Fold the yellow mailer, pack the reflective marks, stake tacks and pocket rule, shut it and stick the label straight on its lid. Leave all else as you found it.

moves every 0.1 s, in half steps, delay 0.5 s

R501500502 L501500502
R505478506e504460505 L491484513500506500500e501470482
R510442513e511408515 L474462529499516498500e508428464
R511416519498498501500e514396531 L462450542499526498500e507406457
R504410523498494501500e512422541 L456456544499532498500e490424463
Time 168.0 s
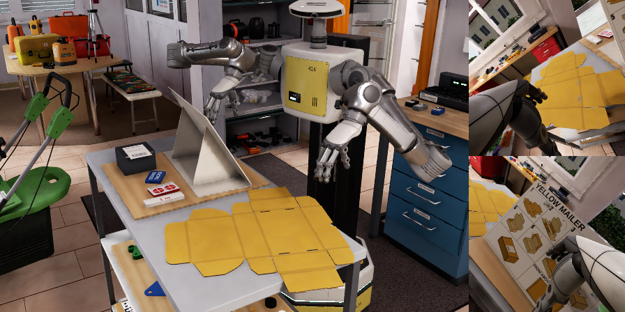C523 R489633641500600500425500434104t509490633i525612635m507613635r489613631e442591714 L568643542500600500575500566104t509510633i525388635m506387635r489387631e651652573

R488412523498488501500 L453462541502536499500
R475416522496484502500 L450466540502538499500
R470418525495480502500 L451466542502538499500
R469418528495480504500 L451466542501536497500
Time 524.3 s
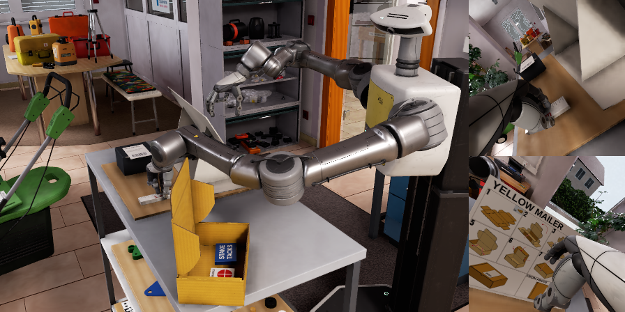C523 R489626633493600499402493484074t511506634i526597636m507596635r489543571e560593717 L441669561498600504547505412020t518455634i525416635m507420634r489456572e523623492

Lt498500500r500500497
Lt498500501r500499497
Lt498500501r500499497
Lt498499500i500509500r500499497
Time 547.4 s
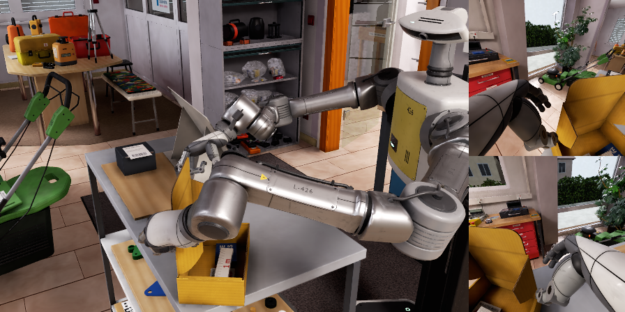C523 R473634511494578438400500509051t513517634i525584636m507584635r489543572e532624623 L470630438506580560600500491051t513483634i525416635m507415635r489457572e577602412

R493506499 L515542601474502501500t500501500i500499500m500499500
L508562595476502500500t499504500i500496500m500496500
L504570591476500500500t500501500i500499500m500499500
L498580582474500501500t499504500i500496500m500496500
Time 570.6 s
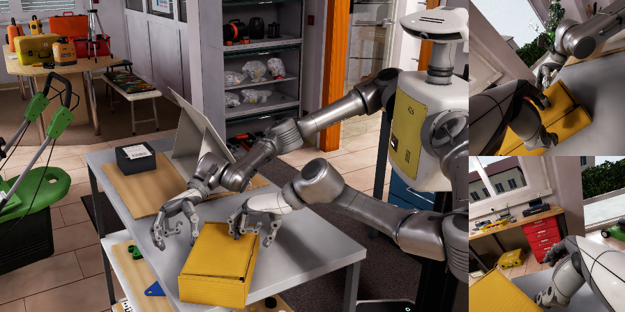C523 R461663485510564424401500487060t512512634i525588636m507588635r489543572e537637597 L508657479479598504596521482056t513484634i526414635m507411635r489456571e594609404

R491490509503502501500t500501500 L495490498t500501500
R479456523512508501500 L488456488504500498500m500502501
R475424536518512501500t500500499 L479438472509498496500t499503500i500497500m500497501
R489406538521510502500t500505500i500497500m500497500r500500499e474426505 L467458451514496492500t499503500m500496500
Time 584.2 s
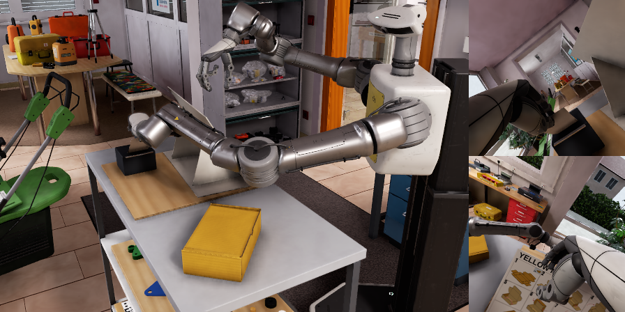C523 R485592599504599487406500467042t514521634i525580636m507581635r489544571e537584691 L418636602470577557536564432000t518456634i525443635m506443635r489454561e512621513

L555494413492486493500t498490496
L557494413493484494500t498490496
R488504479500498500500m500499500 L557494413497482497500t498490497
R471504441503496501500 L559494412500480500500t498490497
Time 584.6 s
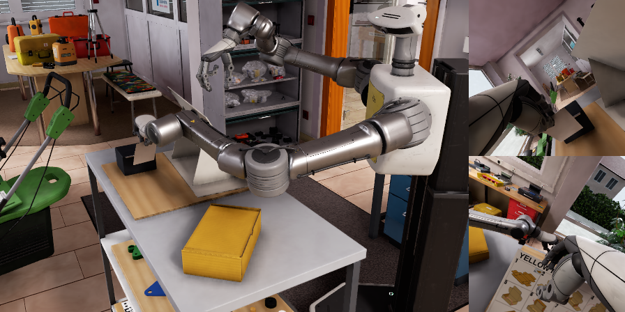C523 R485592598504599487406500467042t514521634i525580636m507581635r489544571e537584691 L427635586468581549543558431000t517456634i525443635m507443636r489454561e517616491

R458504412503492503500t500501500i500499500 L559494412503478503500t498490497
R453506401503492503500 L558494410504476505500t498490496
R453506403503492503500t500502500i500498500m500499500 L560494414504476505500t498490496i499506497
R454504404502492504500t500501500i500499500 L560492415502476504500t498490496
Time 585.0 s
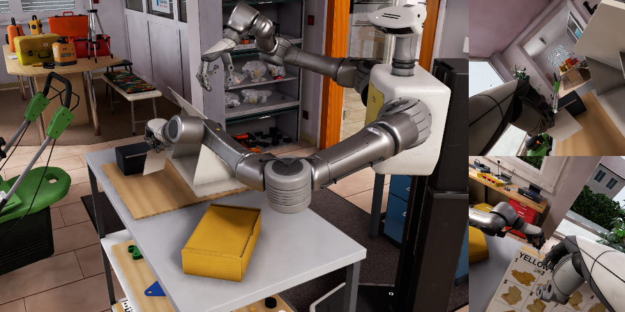C523 R485592599504599486406500467042t514521634i525580636m507581635r489544571e537584692 L439633567467585540554552434000t517456634i525444635m507443635r489454561e527616470

R456508404502492504500t500501500i500498500 L563494416502476505500t498490497
R460514402502492504500i500500499 L565498416502478505500t498491497
R464522402502492504500t500502500i500498500m500499500 L566504417505480506500t497491497
R467534403502492504500t500501500i501500500e492490381 L566508419504480509500t497491497
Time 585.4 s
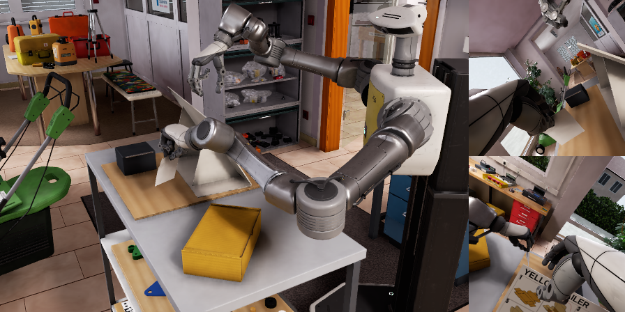C523 R478593582504599489407500462041t514522634i525579636m506580635r489544571e529582676 L452631547459584536563555445000t517456634i525444635m507443635r489454561e543622454

R472546405502492505500t500501500i500500501 L569514420504480509500t497491497m499503499
R478554409502492505500m500499500 L571518424505480511500t497491497
R484562413502492504500t500501500i500499500 L571520424503482512500t497491497
R488566415502492504500 L573520423503480512500t497491497m500504498
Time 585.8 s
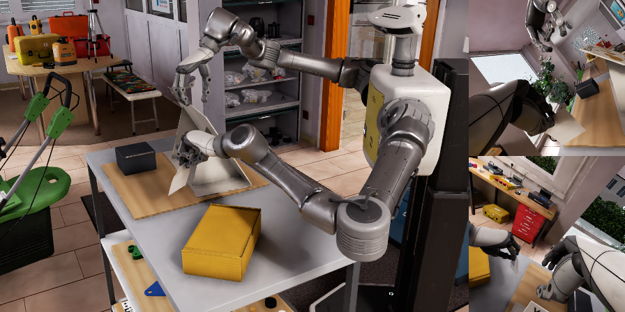C523 R469594561504600491410500457039t514523634i525577635m506579635r489544571e524580655 L466629529450581530569559457000t518456634i526444635m507443636r489454561e562625441

R494572419502492504500t500502500i500498499 L572524426504482514500t497491497
R504580426502492504500t500501500i500499500m500499500 L569534429505482515500t497491497
R518586439502490504500i500499500 L553550443504486518500t497491497
R532592455502490504500t500505499i500497499m500497499r500500499e509538456 L532568468505492520500t497491497
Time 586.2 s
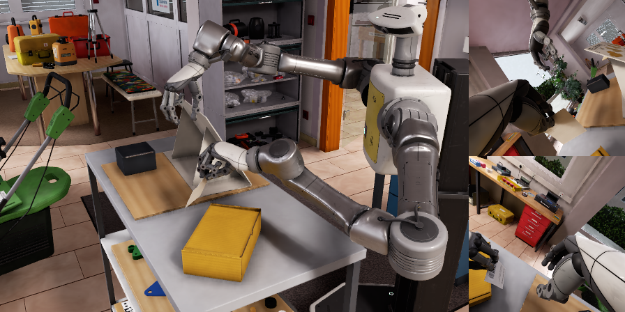C523 R463602541502600494413499451037t514524634i526578636m506578635r489544571e522581635 L481630512440575527569566470000t518456634i526444635m506443636r489454561e587631433

R542594468502492504500t500501500i500499500m500499500r500499500 L512576488504496518500t497491497
R548596476502492504500t500502500i500499500r500500499 L501570497503498512500t497491497
R540574482501494502500t500498501i500501501m500500501r500500501 L498552501t496491497
R520536491t500499500 L496526502500498500500t496491497
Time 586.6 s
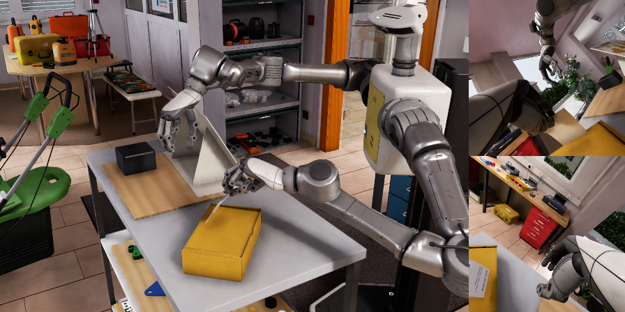C523 R462616523501600497416499446034t514525634i526576635m506577635r489544571e524588619 L497634496430568522565573481000t518456634i526444635m507443636r489454561e615644435

R504510500 Lt496491497
Lt496491497
Lt496491497
Lt496491497
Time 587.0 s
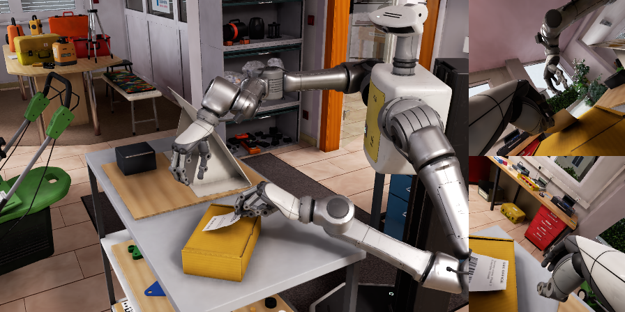C523 R471635515499600499420498440031t515527634i526574635m506575635r489543571e523598617 L502647492421558521556582485000t517456634i526444635m507443636r489454561e631665451

R499506498500498500500 L497504503t496491496
R509524472500492500500e514496448 L497506503500498500500t496491496
R522544442500484500500e521484425 L496508506500494500500t496491497
R528554426500482500500e528472412 L496508506500492500500t496491497
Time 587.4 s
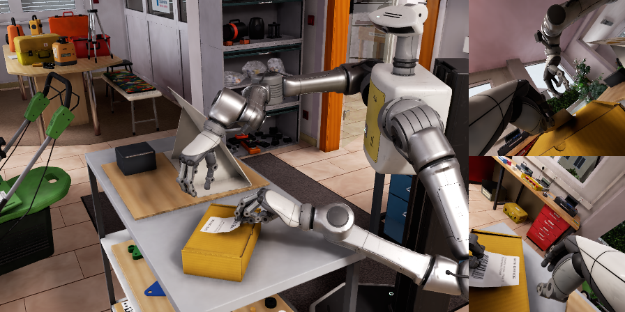C523 R474640513498600499420498440032t515527634i526575636m506575636r489543572e524601617 L502650491421557520556582486000t517456634i526444635m507443636r489454561e632668453

R525548434500482500500e534466414 L498508505500492500500t496491497
R516532462e526480437 L497510508500494500500t496491497
R504512489e518492461 L495508509500494500500t496491497
Lt496491497
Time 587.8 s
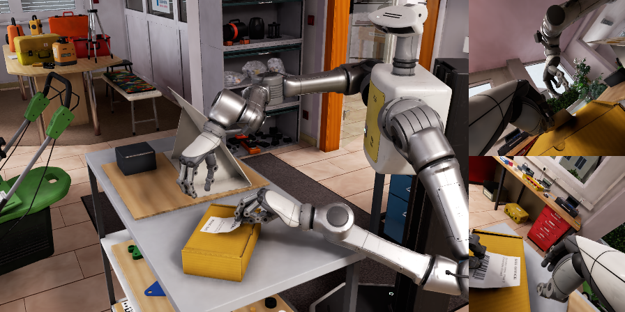C523 R475641511499600499422498438032t515526634i526575636m506575636r489543572e524601615 L502651492421557520556582486000t517456634i526444635m507443636r489454561e632668453

Lt496491497
Lt496491497
Lt496491497
Lt496491497
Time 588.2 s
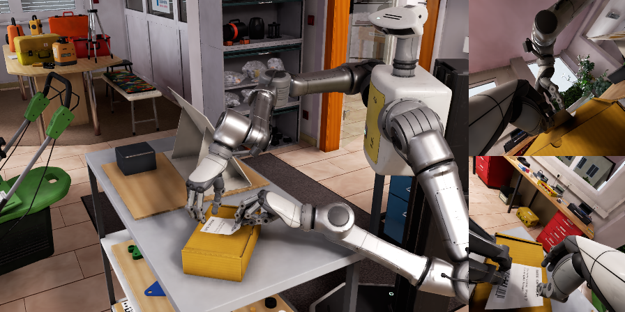C523 R480651497499600500430499429032t515526634i526575636m506575636r489543572e528597603 L502652492420557516556582489000t517456634i526444635m507443636r489454561e632673458

Lt496491497
Lt496491497
R499502503 Lt496491497
Lt496491497i499505498
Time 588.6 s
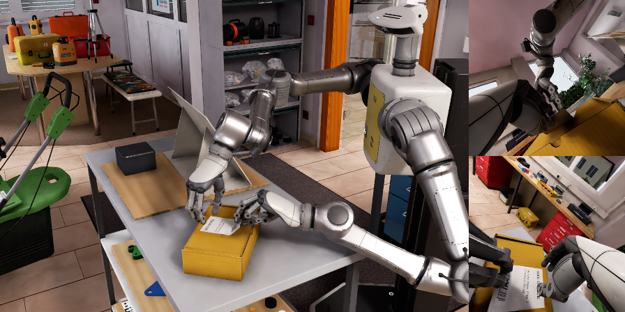C523 R480651497499600499429498429032t515526634i526575636m506575636r489543572e528596603 L502652492419557514556582490000t517456634i526444635m507443636r489454561e632674460

Lt496491497
Lt496491497
Lt496491497
R497498503 L497496503500498500500t496491497
R495490504e514480472 L497482503t496491497
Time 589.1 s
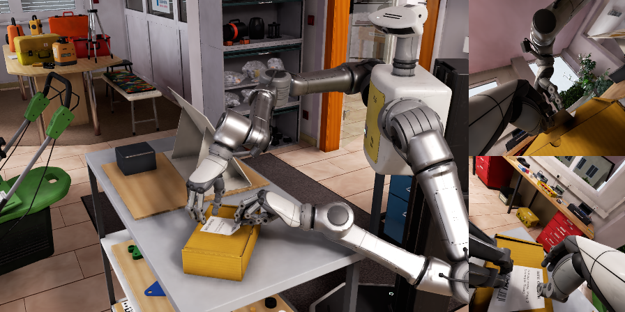C523 R480651497499600499429498429032t515526634i526575636m506575636r489543572e528596603 L502652492419557515556582490000t517456634i526444635m507442636r489454561e632674460

R492482506500498500500e514470474 L497474503500496500500t496491497
R490480507e514474474 L495470504t496491497
R492486506e514484474 L496470506500496500500t496491497
R495494504e514490474 L496470506499496498500t496491497
Re514496472 L497476503t496491497
L497490503500498500500t496491497
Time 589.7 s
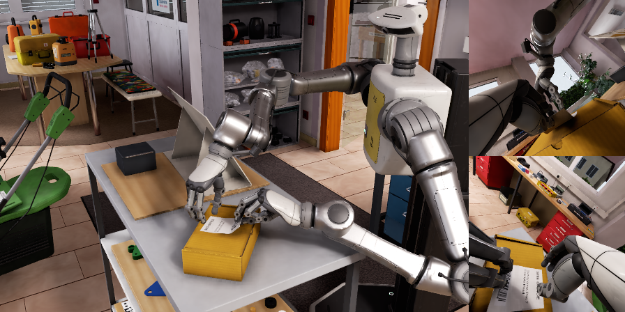C523 R480650497499600499429498429032t515526634i526575636m506575636r489543572e528595603 L502650492419557514556582491000t517456634i526444635m507442636r489454561e631674459

Lt496491497
Lt496491497
Lt496491497
L497502503t496491497
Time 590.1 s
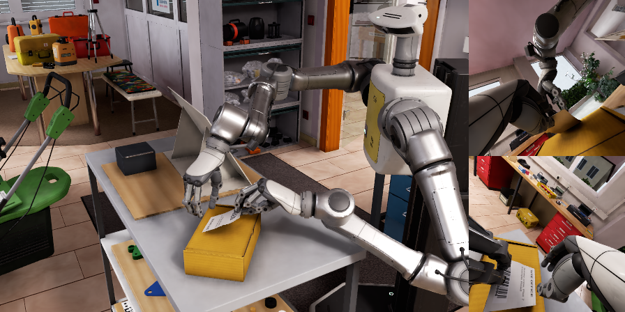C523 R478646498499600499430498428032t515526634i526575636m506575636r489543572e528591603 L502644492419557512557582492000t517456634i526444635m507443636r489454561e627672456

Lt496491497
L497500503t496491496
Lt496491496
Lt496491497
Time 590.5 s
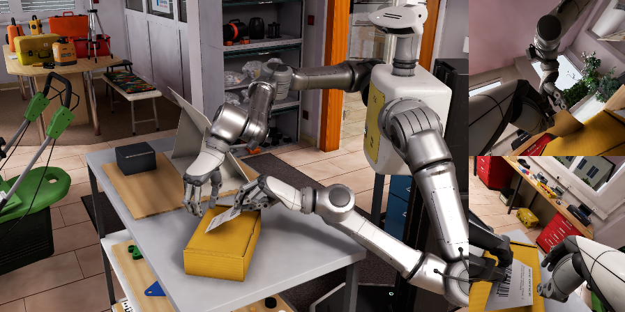C523 R478646498499600499430499428032t515526634i526575636m506575636r489543572e528591603 L502642492419557511557582493000t517456634i526444635m507443636r489454561e626672456

Lt496491497
Lt496491497
L496504506t496491497
L498516505t496491497
R499504503 L499528503t496491497
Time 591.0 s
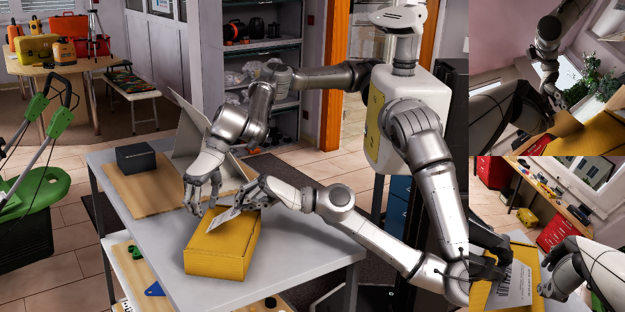C523 R478646498499600499430499428032t515526634i526575636m506575636r489543572e528591603 L502642492419557511557582493000t517456634i526444635m507443636r489454561e626672455

R507514501e514492472 L501536502t496491496
R514526498500498500500e516484467 L502536504t496491496
R516530497e518480468 L499536503t496491497
R514528498498496501500e516484467 L499534503t496491497
R509518500 L499522503t496491497
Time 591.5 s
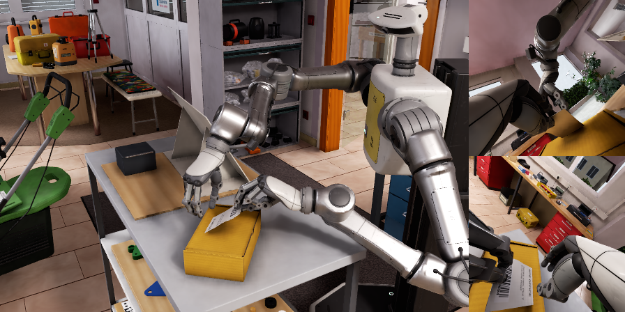C523 R478646498499600499430499428032t515526634i526575636m506575636r489543572e528591603 L502643493419557511557582493000t517456634i526444635m507443636r489454561e626672456

Lt496491497
R497502503 Lt496491497
Lt496491497
R499504503 Lt496491497
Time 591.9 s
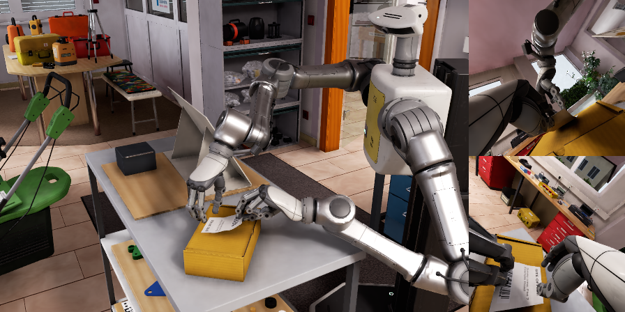C523 R481650497499600499431498428032t515526634i526575636m506575636r489543572e529588602 L502650492419557511557582493000t517456633i526445635m507443636r489454561e631676461

R500512504 Lt496491497
R501522506 Lt496491497
R501526508 Lt496491497
R501524508 Lt497493498i499503499m500503499
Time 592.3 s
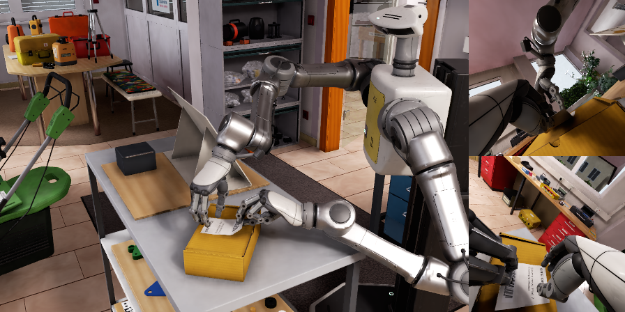C523 R482652497498600499432498427032t515526634i526575636m506575636r489543572e529587602 L503652492419557511557582493000t517456634i526445635m507443636r489454561e632677463

R501516506 Lt499498500i500501500m500501500
R500514504501502497500 Lt500501500i500499500m500499500
hold
Lt500501499m500499499
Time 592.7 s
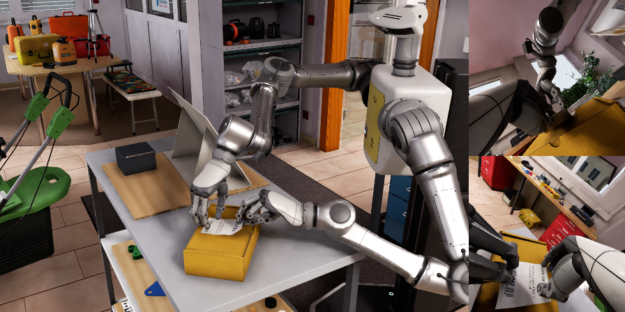C523 R482654497498600499432498427032t515526634i526575636m506575636r489543572e529588602 L503652492419557511557582493000t517456634i526444635m507443636r489454561e632677463

R500512504500500500500t500499501m501499500 Lt500501500i500499500m500499500
Lt499504500i500497500m500497500
Lt499508500i500492500m500492500r500501503
Ri500500499m500499500 Lt498513500i500489501m500489500r500501506
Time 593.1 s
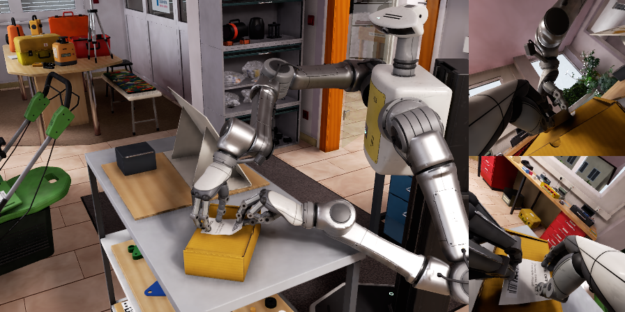C523 R482656497498600499431498427032t515527634i526575636m507576635r489543572e529589602 L503652492419557511557582493000t517457634i526444635m507442636r489454561e632677463

Lt498513500m500492500r500501506
Lt498511500r500501506
Rt500497500 Lt499507500i500498500r500501505
Lr500501504
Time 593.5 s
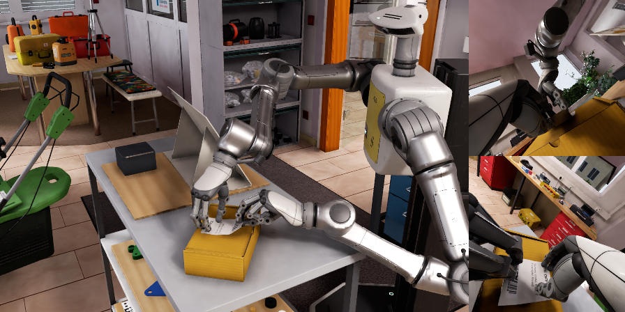C523 R482656497498600498431498427031t515527634i526575636m507575635r489543572e529589603 L503652492419557511557582493001t517458634i526442635m507441636r489454561e632677463

Rm499500500 Lt500502501
Ri500500501 L499502503t500500501
Lt500499500
Rt499497501m500501501 Lt501496500
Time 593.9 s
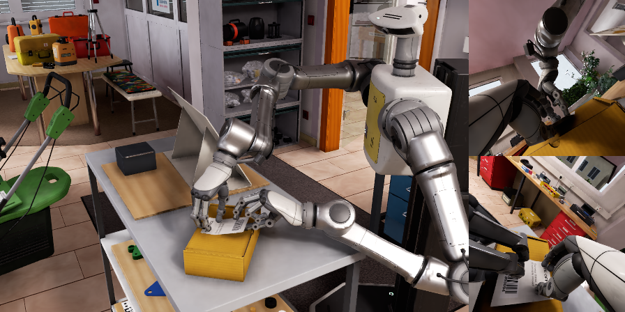C523 R483656497499600499431498427030t515528634i526575635m507574635r489543572e529589602 L502652492419557511557582493024t515472634i526432636m507431636r489455567e632677463

Lt501494500
L499502503
L511502499
Rt499496501 L524500496t500500499i499498500m500499500
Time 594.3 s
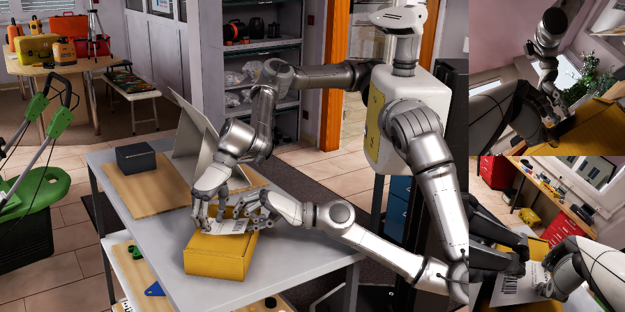C523 R483656497499600499431498427031t515527634i526575635m507574635r489543572e529589602 L502652492419557511557582493028t514475634i526431635m507431636r489456571e632677463

L537498490t500501500
L544496486
Rm501502501 L545494484t500502500i500498500m500497499
R503510503 L540496482t500501500m500498500
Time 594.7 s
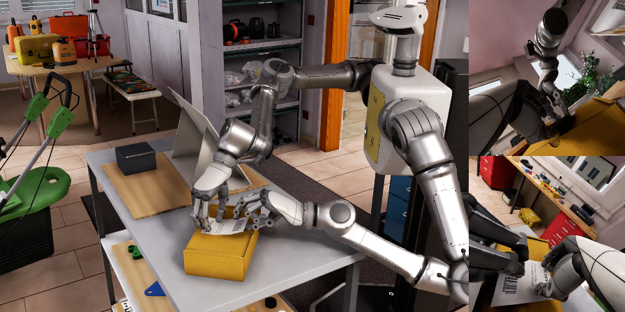C523 R483656497499600499431498427031t515527634i526575636m506574635r489543572e529589602 L503652492419557511557582493023t515470634i526431635m507431636r489456571e632677463

R523494498t499495501 L522498481t499504500i500496500m500495500
R549478491 L507498481t500501500i500499500m500499500
R567478487t500499500e515462475 L501496482t499504500i500496500m500496500
R571494487t501503499m499499499 L501496484t500501500i500499500m500499500
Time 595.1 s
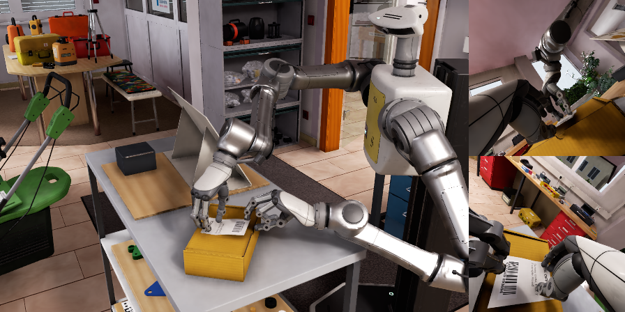C523 R483656497499600499431498427031t515527634i526575636m506574635r489543572e529589602 L511651490419557511557582493024t515470634i525429635m507430636r489456571e642673462

R551512492 L500498485t499504500i500496500m500496500
R524524496 L497498484t500501500i500499500m500499500
R511528499 L496498482t499504500i500496500m500496500
R507526501 L499498483t500501500i500499500m500499500
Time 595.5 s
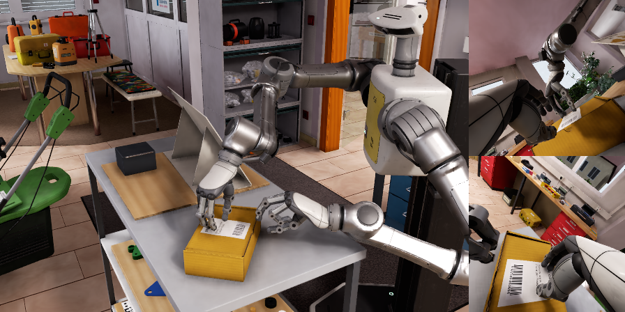C523 R488654496499600499431498427036t514523635i526575636m507576636r489543572e529587603 L517650485419557511557582493030t515472634i525426635m507426636r489456571e650668461

R503516503 L501498484t499504500i500496500m500496500
R500506504t500499500i500501500m500501500 L501498482t500501500i500499500m500499500
R493474508 L498498481t499504500i500496500m500496500
R485442516t499497500i500502499m501502500 L496498482t500501500i500499500m500499500
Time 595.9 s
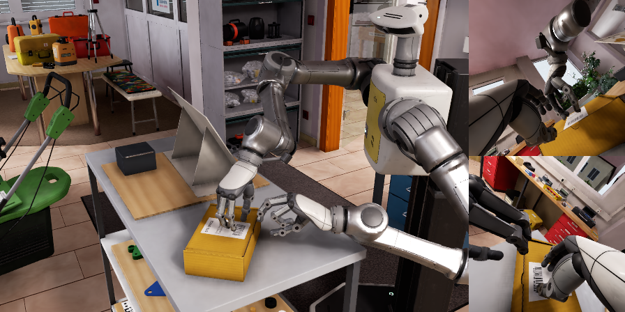C523 R499655494498600499431498428032t515526634i526575636m506575635r489543572e529584603 L518649481419557511557582493036t514475634i525423635m507423635r489456571e652665459

R480438529t499497500i500503499m500503500e509452500 L500496485t499504500i500496500m500496500
R479458540t500499500i500502500m500501500e505462506 L502496486t500501500i500499500m500500499
R477470546t499496500i500504500m500504500e501476511 L500498485t499504500i500496500m500497500
R474474545t500498500i500502500m500502500 L497500484t499506500i500494500m500494500
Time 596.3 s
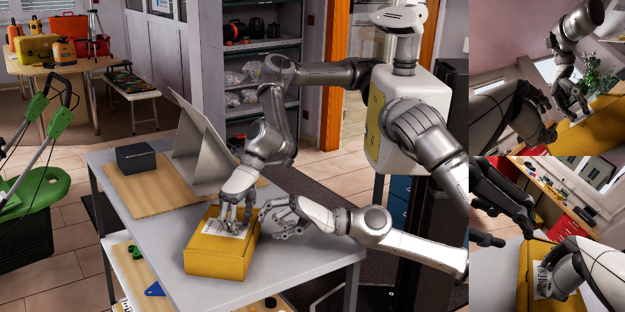C523 R500657494498600499431498427032t515527634i526575636m506575635r489543572e529586603 L518648476419557511557582493042t514478634i525420636m507420636r489456571e653662457

R472476546t499495500i500505500m500505500 L496500491t498510500i500491500m500490500
R474476545t500499500i500501500m500501500 Lt499509500i500492500m500491500
R474474545t499496500i500504500m500504500
R477474541t499494500i500506500m500506500
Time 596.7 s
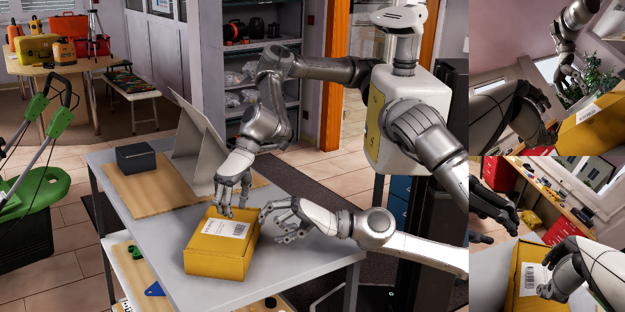C523 R497646499498600498431498427037t514524634i526578635m507578635r489543572e528578608 L519646472419557511557582493048t513481634i525417636m507417635r489456571e655659456

R486484526t499493500i500507500m500507500
hold
hold
hold
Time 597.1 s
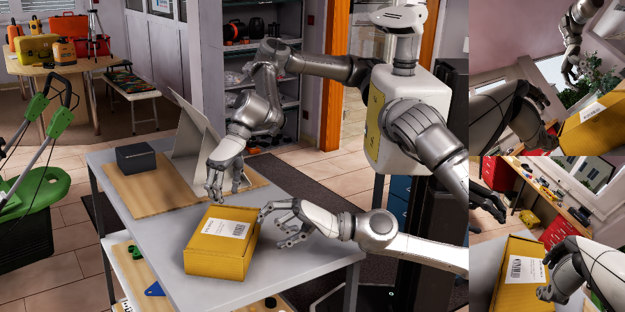C523 R491640508498600498431498428045t514520634i526582635m507582635r489543572e526574617 L519646469419557511557582493065t512489634i525409636m507408635r489456571e655657454

R497504503 L497502503
hold
hold
hold
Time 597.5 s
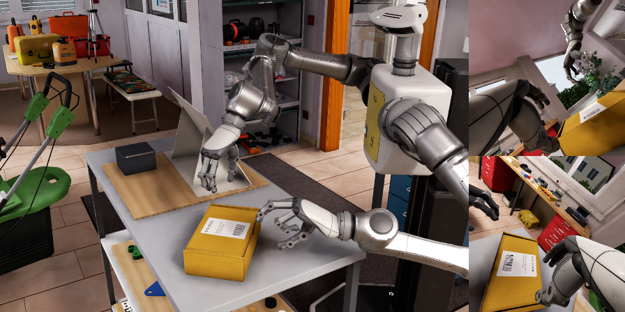C523 R489636513499600498431498427058t513514634i526588635m507588635r489543572e526572622 L519646469419557511557582493069t512492634i525407636m507406635r489456571e655657455

hold
hold
hold
hold
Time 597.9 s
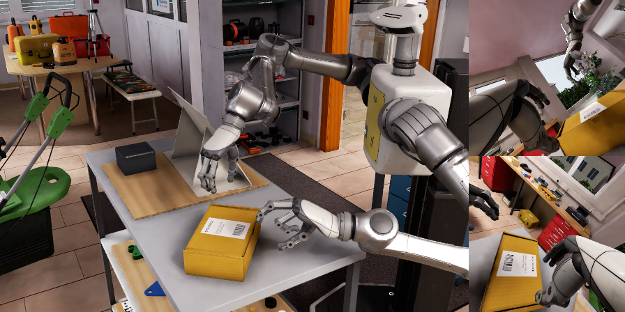C523 R489636513499600499431498427059t512513634i526589635m507589635r489543572e526572622 L519646469419557511557582493069t512492634i525407636m507406635r489456571e655657455

hold
hold
hold
hold
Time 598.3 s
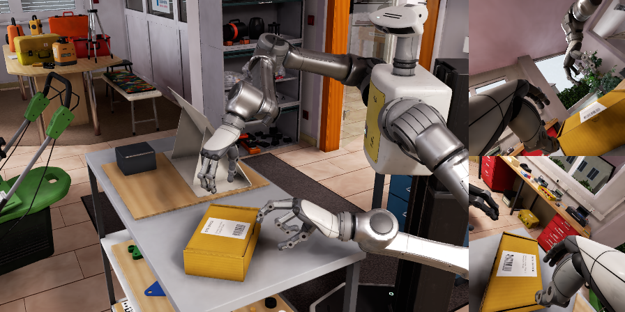C523 R489636513499600499431498427059t512513634i526589635m507589635r489543572e526572622 L519646469419557511557582493069t512492634i525407636m507406635r489456571e655657455

hold
hold
hold
hold
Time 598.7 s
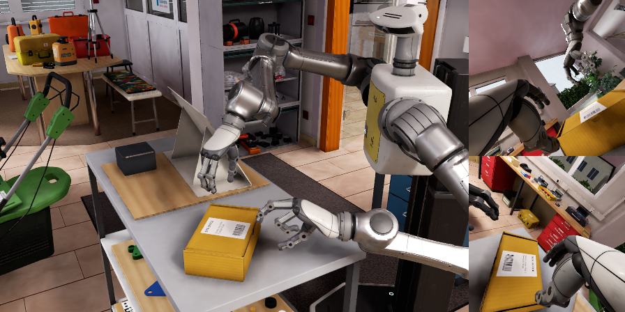C523 R489636513499600499431498427059t512513634i526589635m507589635r489543572e526572622 L519646469419557511557582493069t512492634i525407636m507406635r489456571e655657455

done
